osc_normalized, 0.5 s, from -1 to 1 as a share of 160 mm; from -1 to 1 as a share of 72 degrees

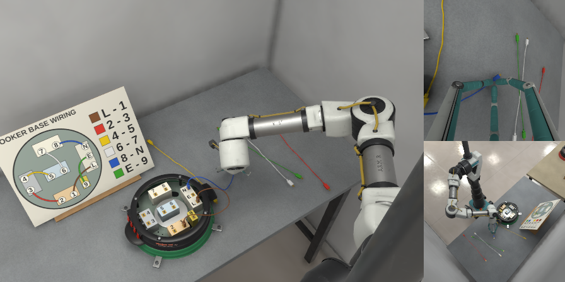R 601 -284 34, 41 -33 -85, -22 -94 27, 7, tips 0 -10 199, 9 5 199, -9 5 199. Base. Camera -43 218 1127, 54 -34 -77, -52 -85 1

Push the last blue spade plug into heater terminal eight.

[0.032, -0.030, -0.098, 0.000, 0.000, 0.000, 0.92, 0.000, 0.000, 0.000, 0.000, 0.000, 0.000, 0.000, 0.000, 0.000, 0.000, 0.000, 0.000]
